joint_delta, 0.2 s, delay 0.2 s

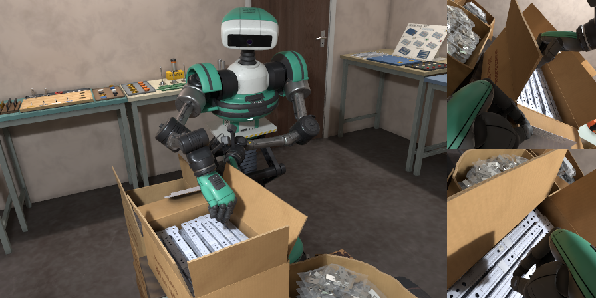R joints 70 43 -28 59 58 -86 -21, 637 -414 925, -17 -5 -98, 93 32 -18, 0, tips 15 40 124, 17 52 125, 6 44 64, -10 42 58, -22 42 52. L joints 57 -11 -82 81 -18 -47 154, 446 -361 923, 15 -97 -21, -98 -18 11, 0, tips 17 -44 124, 17 -53 126, 7 -45 63, -10 -43 56, -22 -42 51. Torso joints 211. Base. Camera 1391 -742 1483, -83 38 -40, 44 90 -5

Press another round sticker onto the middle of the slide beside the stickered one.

R507480484461486501491500t500497500i499503500m500500500r500500500l501499501 Lt505482492i503518493m500500500r500501501l501500501 B500500500
